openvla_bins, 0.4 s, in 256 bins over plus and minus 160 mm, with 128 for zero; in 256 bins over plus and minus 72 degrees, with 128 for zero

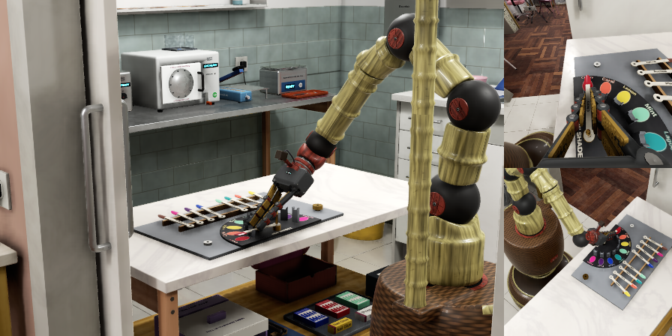R 20 141 1960, -60 74 -31, -62 -18 76, 10. Camera 648, -1 -97 -24

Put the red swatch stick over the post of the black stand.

128 128 128 128 128 128 47
